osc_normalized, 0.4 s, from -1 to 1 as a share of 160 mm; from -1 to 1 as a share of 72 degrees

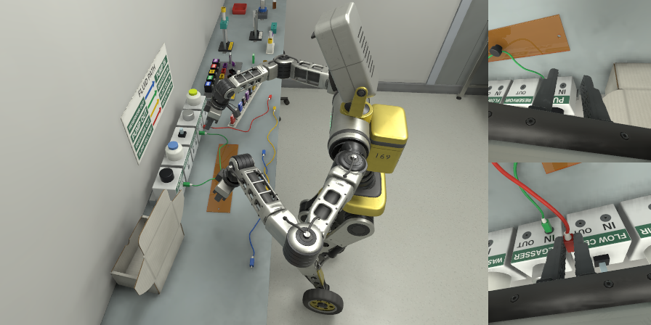R 604 -94 130, 42 5 -90, -13 99 0, 13. L 434 271 159, 40 -13 -91, 29 96 0, 32. Base. Camera 168 928 1047, 18 -66 -72, -97 -24 -3

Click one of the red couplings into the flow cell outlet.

[0.026, 0.070, -0.288, 0.000, 0.000, 0.000, 1.00, 0.000, 0.000, 0.000, 0.000, 0.000, 0.000, 0.42, 0.000, 0.000, 0.000]
